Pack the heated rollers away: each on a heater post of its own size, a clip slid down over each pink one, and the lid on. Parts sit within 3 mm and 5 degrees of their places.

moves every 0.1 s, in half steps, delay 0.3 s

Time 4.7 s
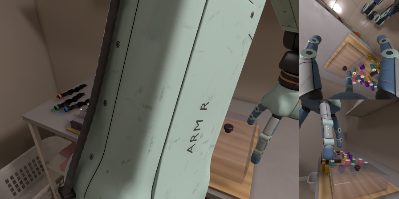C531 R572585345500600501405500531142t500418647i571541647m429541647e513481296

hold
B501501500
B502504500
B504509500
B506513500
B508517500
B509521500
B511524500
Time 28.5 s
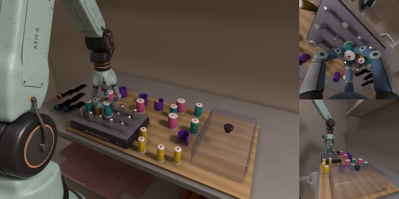C531 R457613427500600501404500529026t500479646i519510646m482510646e446487368

Rt500496500i503502500m497502500
R500500500t500497500
Rm498501500
Rt500499500
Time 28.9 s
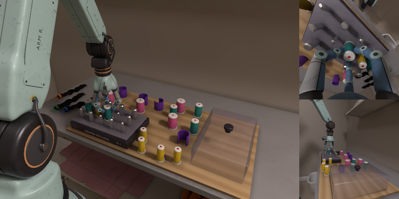C531 R457617427500600501404500529029t500477646i520511646m481511646e447489371

hold
R500496500
R502476499
R507458496i500501500
R526460485m499500500
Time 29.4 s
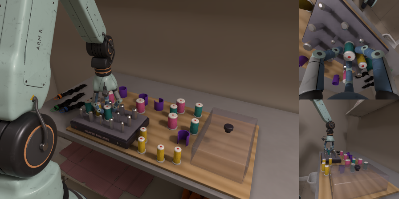C531 R457617427500600501404500529035t500474646i523513646m478513646e447489371

R549474471i499500500m501499500
R574496456i500500501m499500500
R595514443m500501500
R602524439m500501500
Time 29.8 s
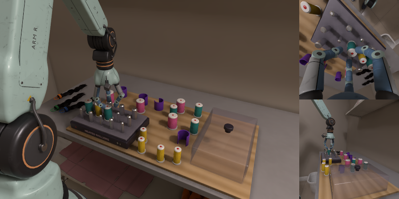C531 R461609425500600501404500529036t500474646i523513646m477513646e446486366

R602530439i500500499
R582530450i500500499
R557528465
R533524481
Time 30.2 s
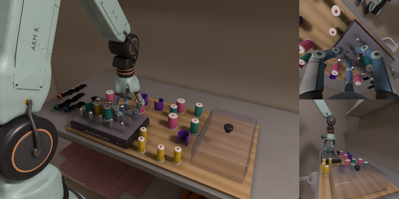C531 R481612413499600501404499529036t500474646i523513647m478513647e452485362

R515518492
R505510497
hold
R500500500
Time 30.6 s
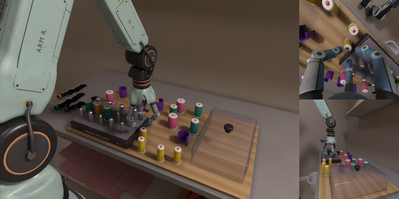C531 R493618406500600501404499529036t500474646i522513646m478513647e459487363

hold
R500502500
R502510501
R502522501m500499500
R502532501t500503499i496497498m505497498
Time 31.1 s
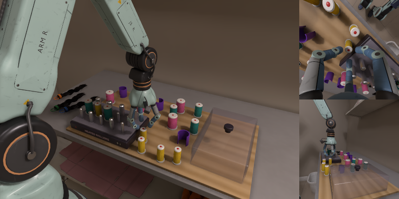C531 R493619406500600501404500529036t500474646i523513646m478513647e460488364

R502534501t500504500i497498500m503498500
R500524500t500503499i496498499m504498499
R500514500t500503501i499499501m502499501
Rt500503501i498499501m503498501
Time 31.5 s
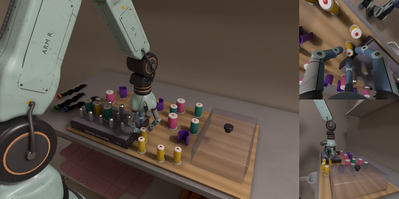C531 R493624406500600501404500529032t500475646i521512645m480512646e462490367

R500502500t500503501i498499501
Rt500504500i497498500m503498500
Rt500503499i497498499m504498499
Rt500508497i491495496m510494495
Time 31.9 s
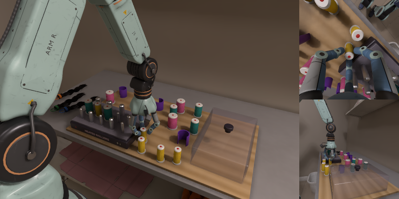C531 R493627406500600501404500529026t500479647i519511646m482510647e464492369

Rt500511495i487492493m514492492
R500498500m513492493
R500478500i488494494m512493494
R498454499
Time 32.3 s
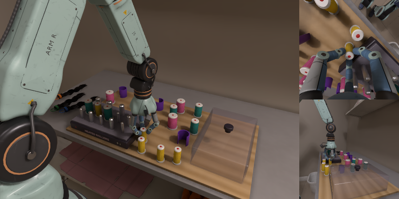C531 R493627406500600501404500529019t500482646i516509646m485509646e464492369

R495422503
R489402507i488493494
R469404520i487493494m513492493
R446428534
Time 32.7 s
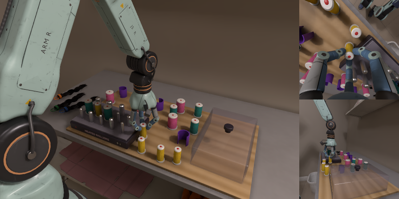C531 R493620406500600501404500529018t500483646i516509646m485509646e461489366

R424452550
R412474557
R424494550
R443508535
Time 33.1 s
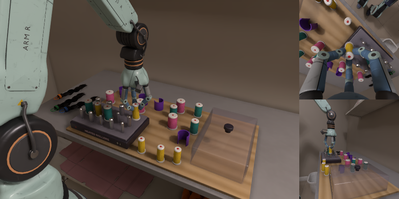C531 R484601412501600501404500529018t500483646i515509646m485509646e451482355

R466514521i489494494m512493494
R486514510
R495510503
hold
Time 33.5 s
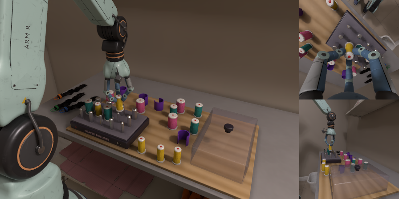C531 R469601421501600501404501529018t500483646i515509646m485509646e447482357

R500500500
hold
hold
R500506500
R499514498
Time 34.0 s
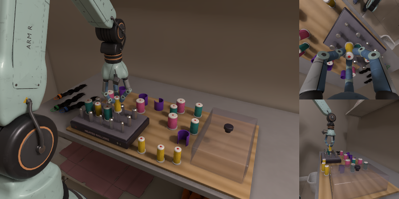C531 R468602422500600501404500529018t500483646i515509646m485509646e447483359

R498518499
R500522500
R500530500
R500538500
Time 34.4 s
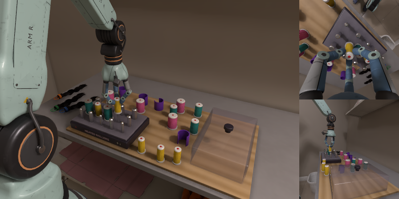C531 R468604422500600501404500529018t500483646i515509646m485509646e447483360

R500542500
R500538500t500507497i491495496m509494495
R501526498t500502499i497498499m503498499
R501514498t500499500i501501500m499501500
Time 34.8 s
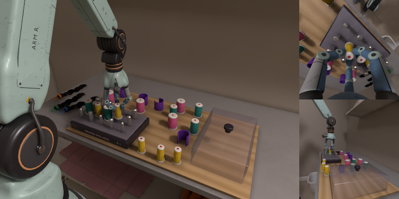C531 R468611422500600501404500529018t500483646i515509646m485509646e449485364

Rt500497500i503502500m497502500
R500500500t500497500
hold
Rm499501500
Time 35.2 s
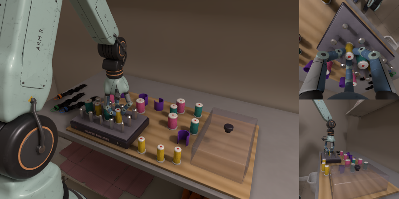C531 R468616422500600501404500529021t500482646i516510646m484509647e450487368

Rt500499500i501500500m498501500
Rt500498500
R500496500
R500480500
R506462502
R520460508
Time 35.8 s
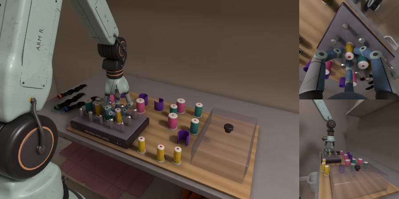C531 R468616422500600501404500529028t500478646i519511646m481511646e450487368

R541468517t500498500i503502500m498501500
R567490529
R588508539t500496500i504503500m496502500
R601518545
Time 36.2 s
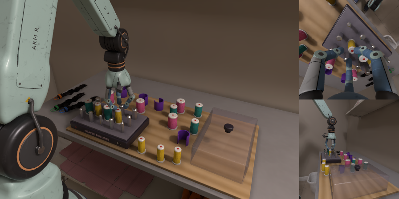C531 R471609423500600501404500529029t500477646i519511646m480511646e450485364

R606520545t500496500i504502500m496502500
R609520546
R609520546
R606522545
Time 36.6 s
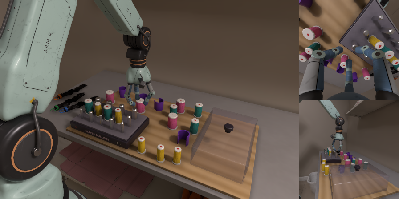C531 R491610432499600501404499529037t500473646i523514646m477513646e458491371

R595522539
R574520531
R553516525
R533512516
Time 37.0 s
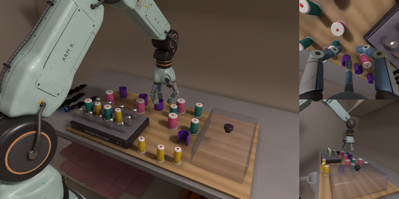C531 R514615441499600500404499529042t500471646i526515646m475514646e471503381

R517510507
R508506502
hold
hold
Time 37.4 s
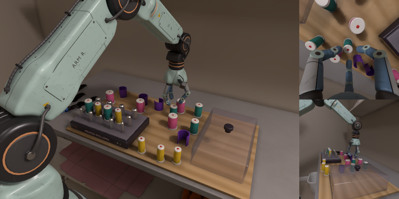C531 R525618446500600501404500529042t500471646i526515646m475514646e478513386

hold
R499510502
R499522502
R499534502t500503499i496498499m505498499
R500538500t500504500i497498500m503498500
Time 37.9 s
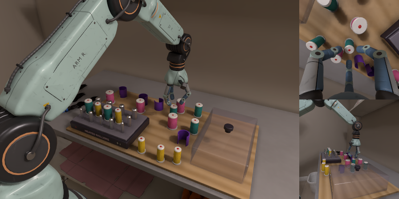C531 R525619446500600501404500529042t500471646i526515646m475514646e479513386

R498528499t500501500i499500500m501500500
R498512499t500502500i497498499m503498499
R500504500t500503501i497499501m503498501
R500504500
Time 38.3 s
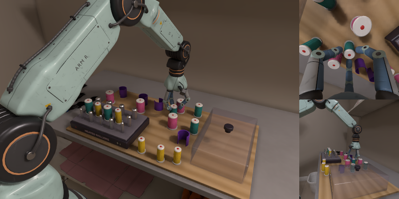C531 R525626446500600501404500529036t500474646i523513646m477513646e480517388

Rt500504501i498499501m503498501
R500500500t500502499i498499499m503499499
Rt500508497i491494496m509495496
Rt500509496i489493495m511493494
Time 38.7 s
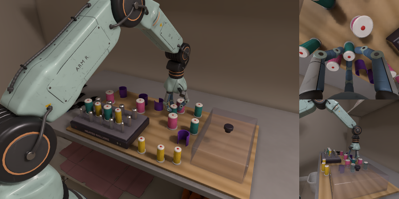C531 R525627447500600501404500529031t500477647i521512647m480512647e480517388

R500496500t500508497i491494496m510494495
R495480496t500508497i490494496m510493495
R486460492m510494496
R465440477
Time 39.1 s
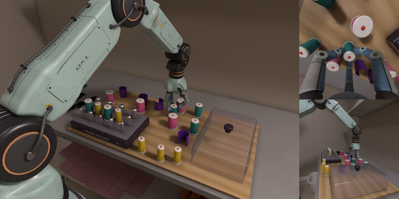C531 R525627447500600501404500529025t500479646i518511646m482510646e481517388

R442432464i491495496
R421434449
R409444441t500508497i490494496m511494495
R408456439t500509496i489494495m512493494
